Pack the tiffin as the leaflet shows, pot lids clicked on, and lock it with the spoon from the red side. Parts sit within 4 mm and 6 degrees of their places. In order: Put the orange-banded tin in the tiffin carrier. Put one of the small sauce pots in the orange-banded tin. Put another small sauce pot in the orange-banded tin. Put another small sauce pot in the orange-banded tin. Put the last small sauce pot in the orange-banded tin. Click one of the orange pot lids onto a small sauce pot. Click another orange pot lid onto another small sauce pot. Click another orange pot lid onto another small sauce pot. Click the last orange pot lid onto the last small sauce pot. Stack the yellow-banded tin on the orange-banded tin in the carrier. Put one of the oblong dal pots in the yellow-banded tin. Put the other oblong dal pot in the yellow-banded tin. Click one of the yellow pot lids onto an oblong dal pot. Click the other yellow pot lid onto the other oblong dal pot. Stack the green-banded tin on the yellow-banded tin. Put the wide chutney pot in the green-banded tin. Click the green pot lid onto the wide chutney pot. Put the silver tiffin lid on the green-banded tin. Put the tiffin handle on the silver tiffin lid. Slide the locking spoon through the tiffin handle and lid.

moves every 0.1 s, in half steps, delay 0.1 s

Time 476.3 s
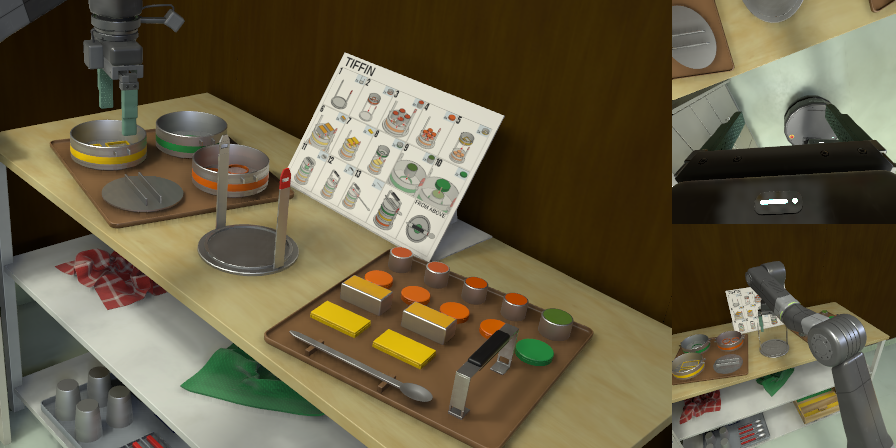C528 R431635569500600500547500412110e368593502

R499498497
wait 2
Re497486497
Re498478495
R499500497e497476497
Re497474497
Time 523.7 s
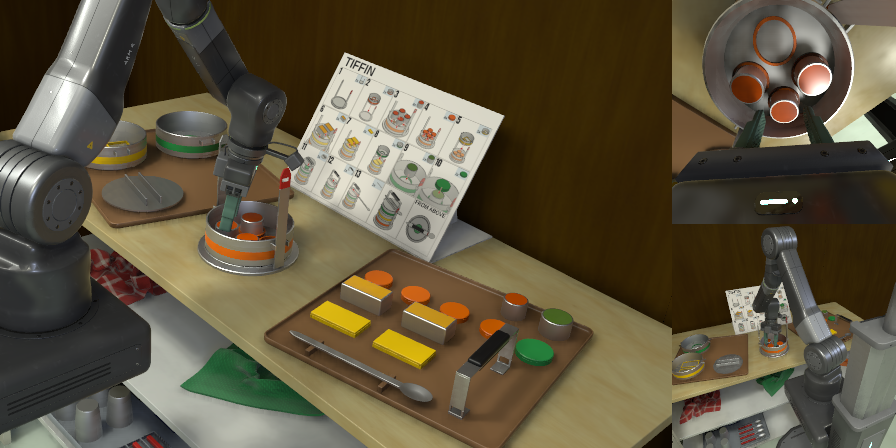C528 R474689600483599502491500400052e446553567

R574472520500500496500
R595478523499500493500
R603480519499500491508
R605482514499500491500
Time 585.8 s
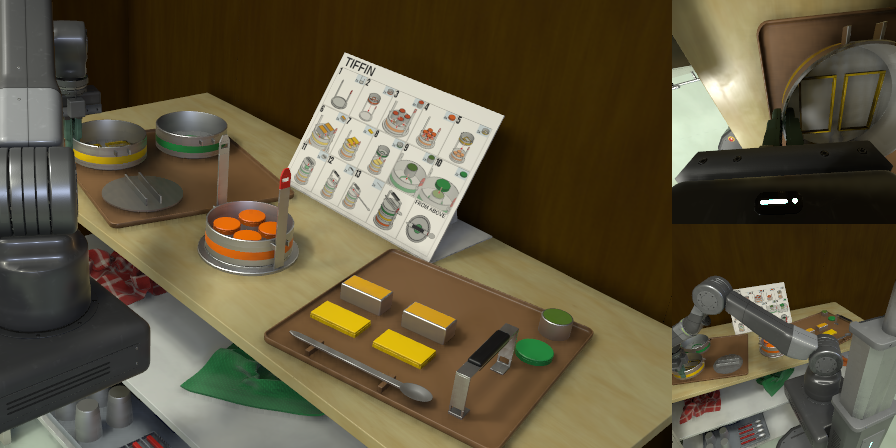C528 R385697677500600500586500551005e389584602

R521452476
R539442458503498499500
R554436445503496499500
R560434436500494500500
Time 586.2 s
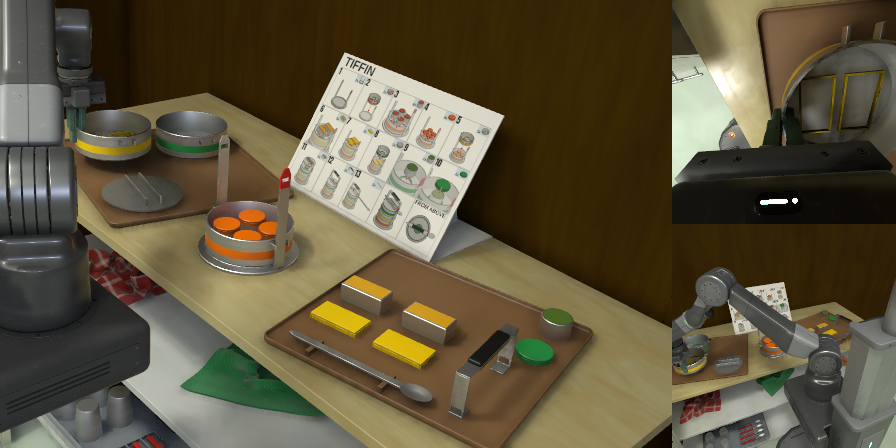C528 R391686671500600501585500552005e394571594

R563436433498494499500
R563436433499496497500
R564438431499496497500
R564438431501494498500
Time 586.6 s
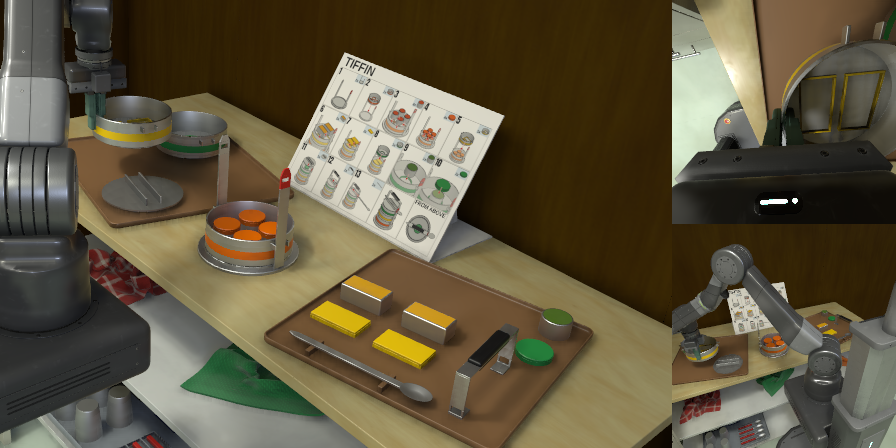C528 R404673657500600500584500555005e402557581

R566440432500494500500
R566442430
R568444431499496497500
R568444431499494497500
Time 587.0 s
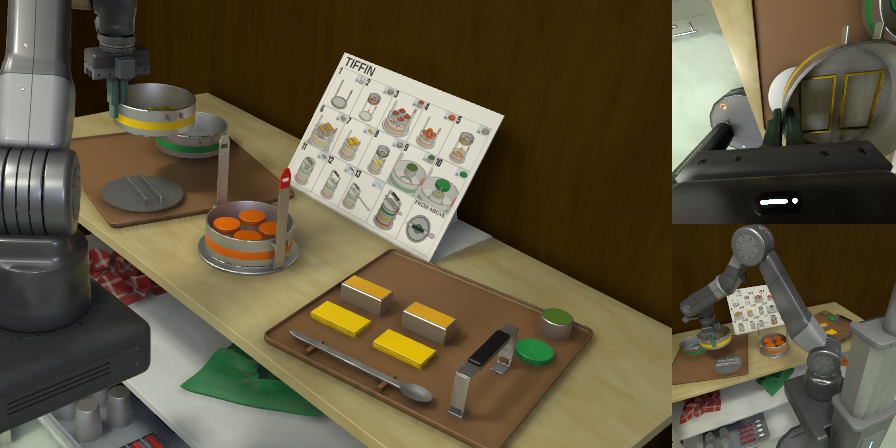C528 R419660642499600500582500558005e410546565

R567446428501494498500
R568450427501496498500
R570454427501496498500
R570458426500496500500
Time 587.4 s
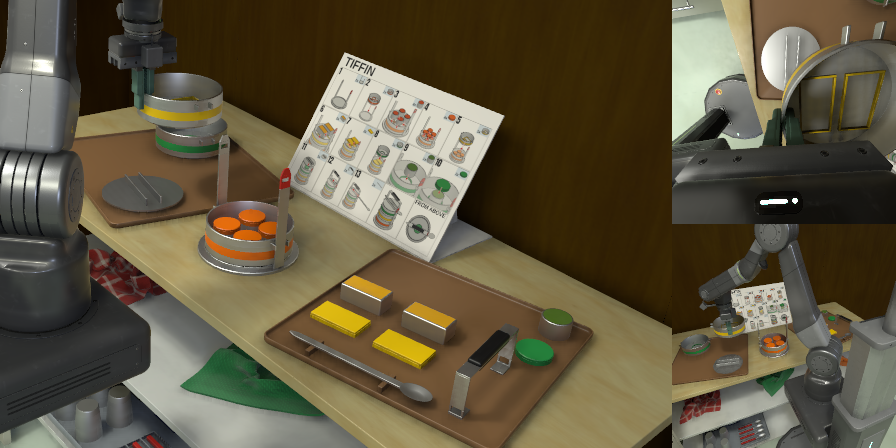C528 R433649626500600500579500561005e415539549

R571462424498496499500
R572470422499494497500
R573480420501494498500
R574490418501496498500
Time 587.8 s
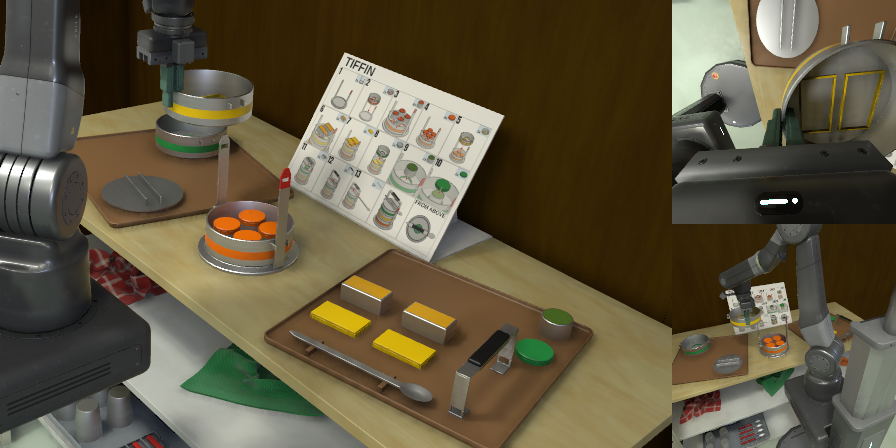C528 R447643611500600500577500564005e418536538

R572500417499496497500
R568508422499496497500
R558512435501496498500
R543514451
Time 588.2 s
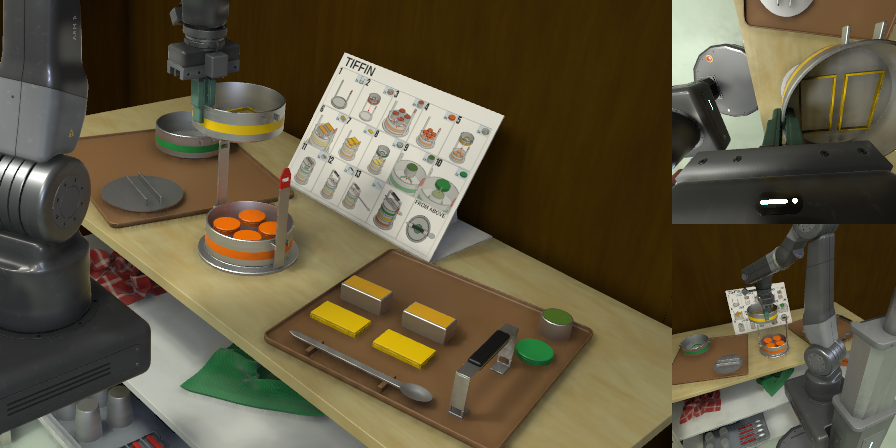C528 R464643592500600500575500566005e420534528

R526510470
R513504486
R505500493500498500500
hold
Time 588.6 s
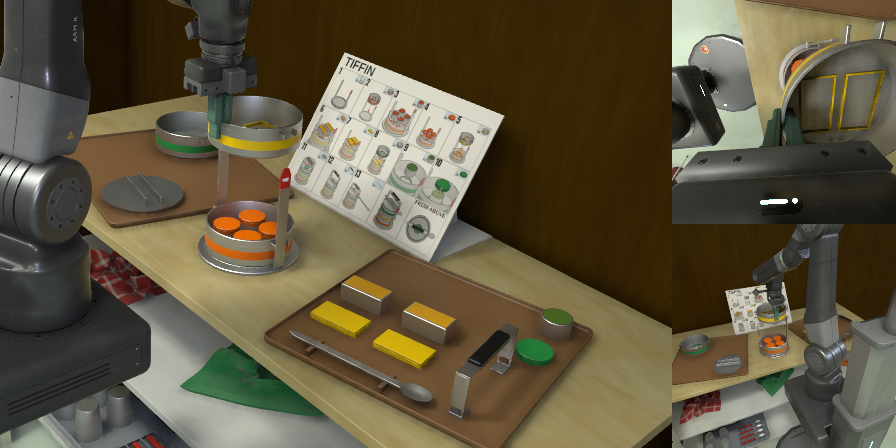C528 R468645586500600500574500567005e420534527

R500498500501500498500
hold
hold
R500512500
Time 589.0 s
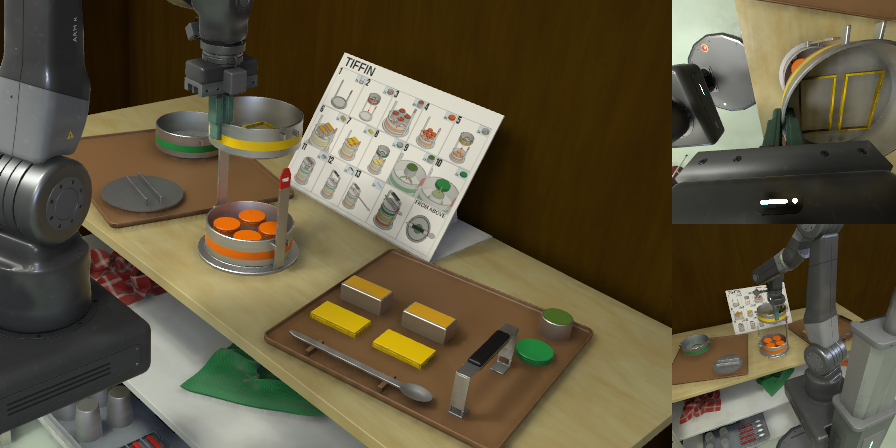C528 R469645586500600500574500567005e420534527

R500526500500502500500
R500536500
R500544500
R500554500
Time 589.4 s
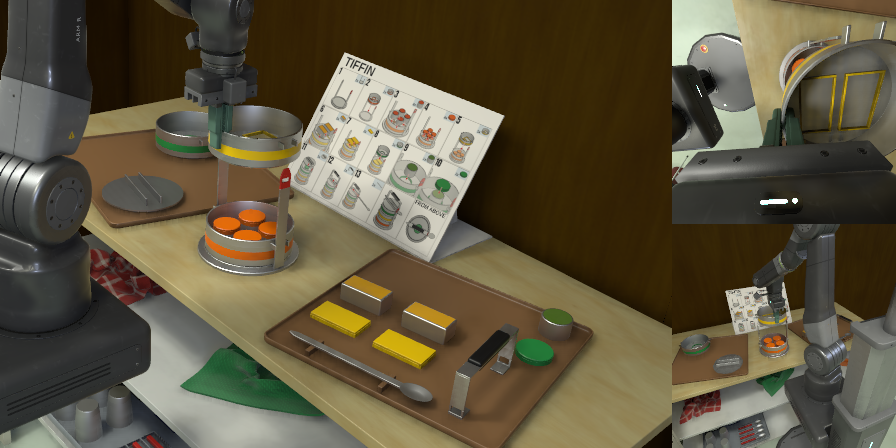C528 R469650586500600499574500567005e422534530

R498562499
R498570499
R501578498
R501584498
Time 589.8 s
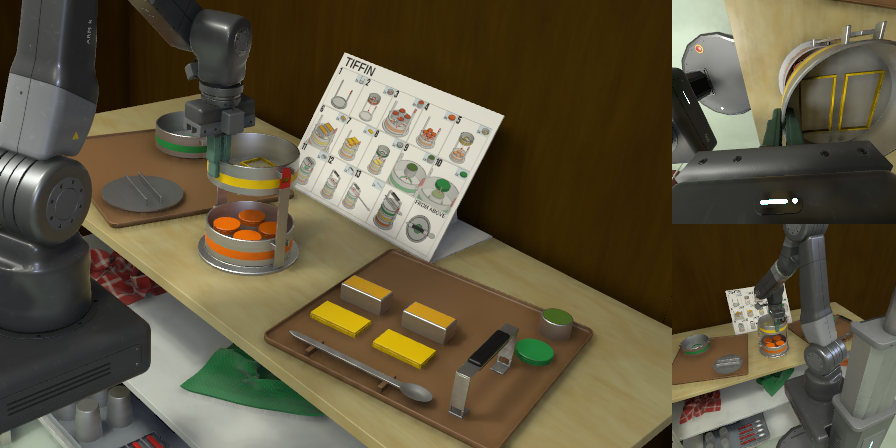C528 R469667586500600499574500567005e429538544

R500582500
R498560499
R499536497
R499516497
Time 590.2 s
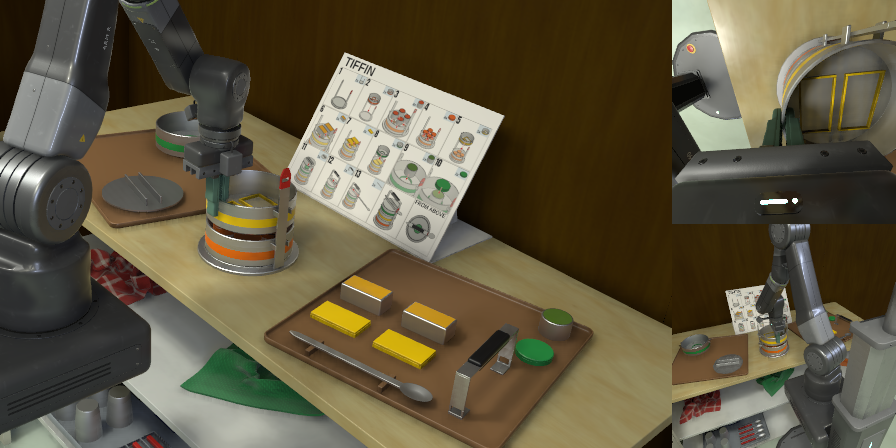C528 R469682586500600499574501567005e435544556

R501506498501500498512
R499502497
R499502497500500500500
hold
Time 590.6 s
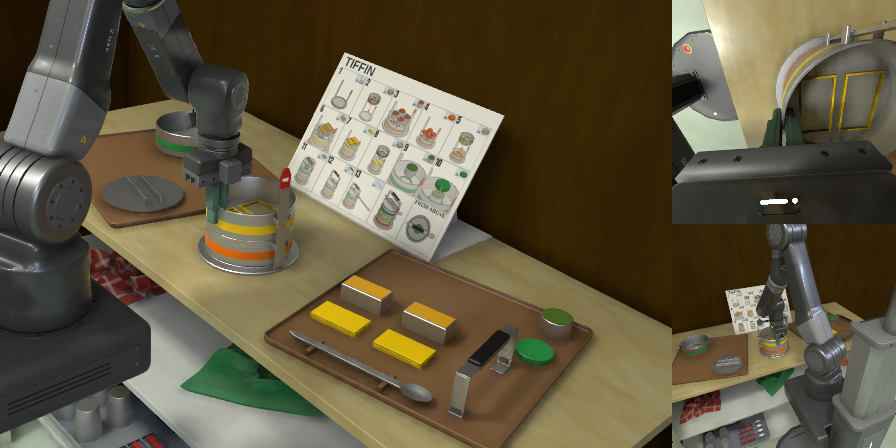C528 R469684586501600500574500567005e435544557

hold
hold
hold
hold
R500482500
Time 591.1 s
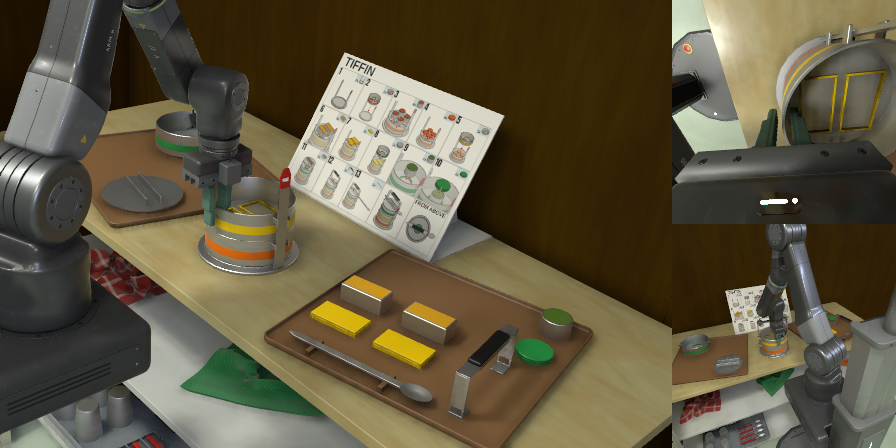C528 R469684586501600500574500567017e435544557

R501464498
R500448494500502500500
R501440487500506500500
R507442473500518500500
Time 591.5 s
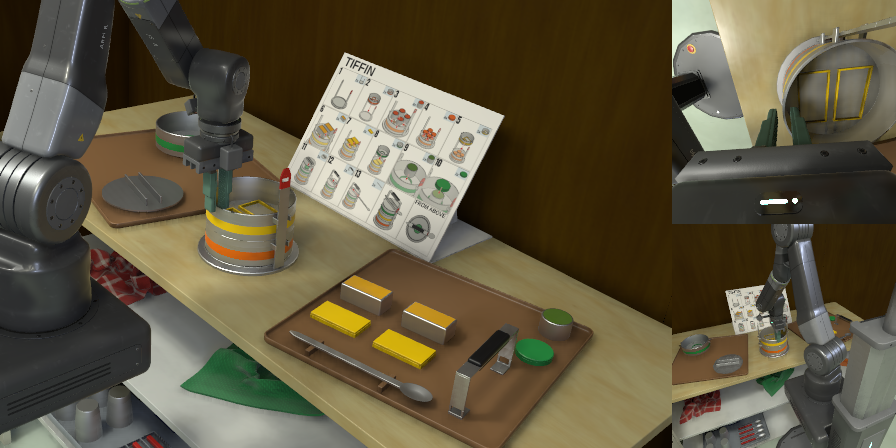C528 R469674585501600500576500565017e431540547

R517452455500530500500
R529468443500534500500
R539484438500536500500
R550498443500536500500
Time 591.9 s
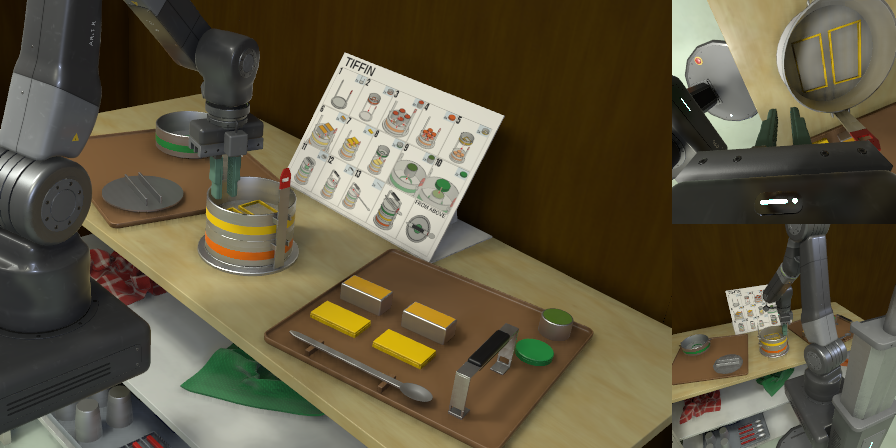C528 R475667573500600500589500545017e429536537

R559510449500536500540
R564518457500538500540
R565524464500536500540
R569526470498536499540
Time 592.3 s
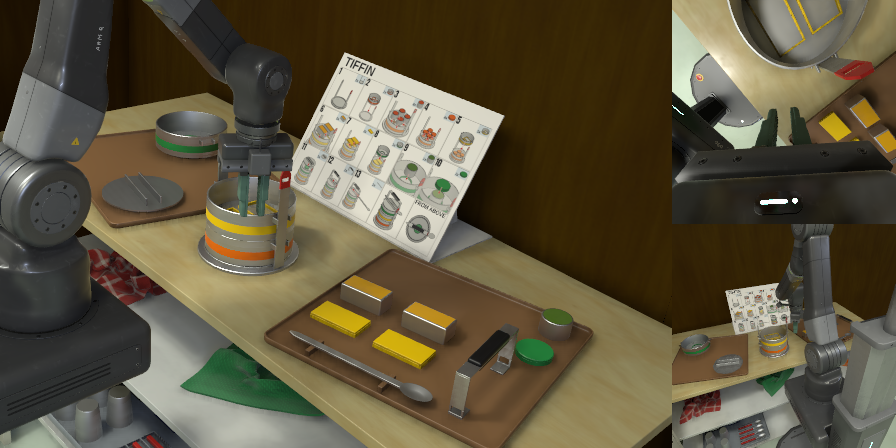C528 R486670564500600500598500521017e435538536

R569528475498536499540
R571528482500536500540
R572528485501538498535
R572526489499538497500
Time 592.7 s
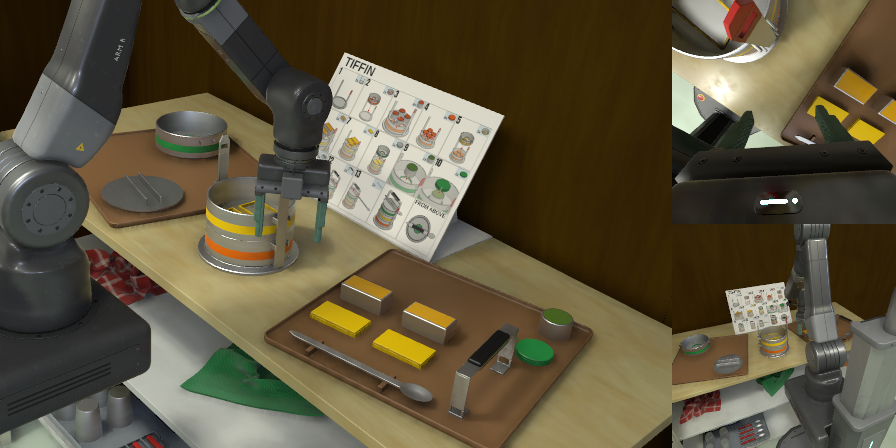C528 R504677559500600500599500490098e452544541

R572524494498536499500
R573522496500536500500
R574520499501536498500
R571516502501534498500
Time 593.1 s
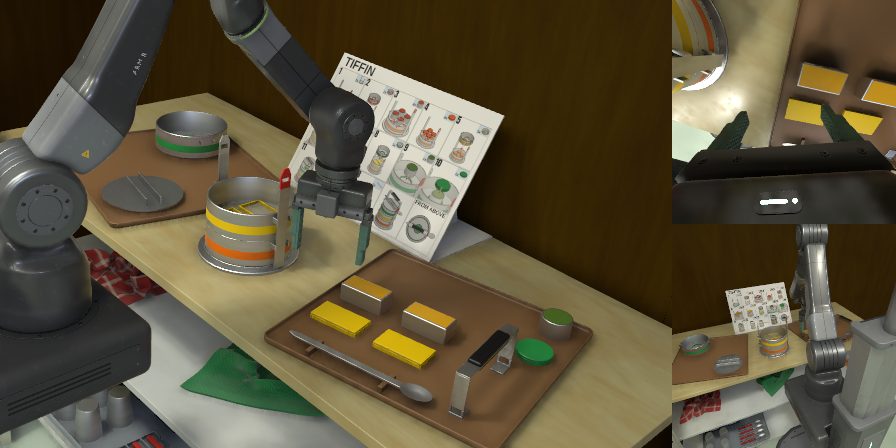C528 R521682558500600500593500462098e465551544

R567512506500532500500
R555508508500528500500
R541504506501520498500
R523500503501512498500
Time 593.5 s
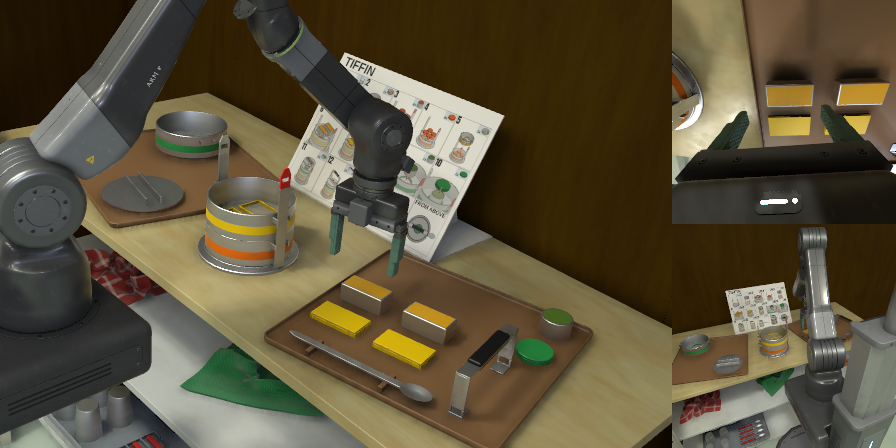C528 R532684559499600500584501445098e472556545

R510498502
R502498501500502500500
hold
R498500499
